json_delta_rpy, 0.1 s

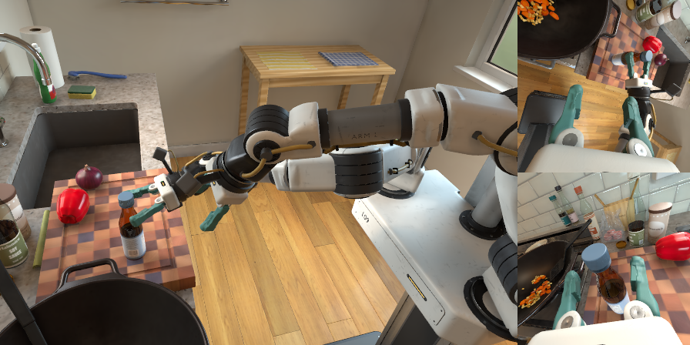R 680 -204 182, 95 19 -25, 19 -98 -5, 72. L 554 -57 298, 41 -29 -86, 9 -93 36, 58. Camera 629 392 715, -28 -75 -60, -95 28 9

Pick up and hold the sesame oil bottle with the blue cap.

{"right": {"position": {"x": 2.5, "y": 1.1, "z": -10.5}, "rotation": {"roll": -0.6, "pitch": 1.4, "yaw": 0.0}}}
